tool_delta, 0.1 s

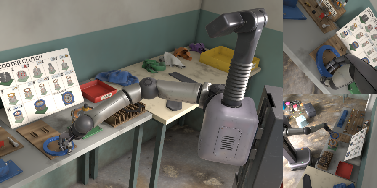R -230 899 1137, 0 100 0, -74 0 67, 22, tips 13 22 105, 20 56 106, 5 57 105, -8 34 55. Base. Camera 919, 5 47 88, 100 -10 0

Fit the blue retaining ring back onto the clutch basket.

R500500500500500500499t500503500i500497500m500498500r499500500 B500500500
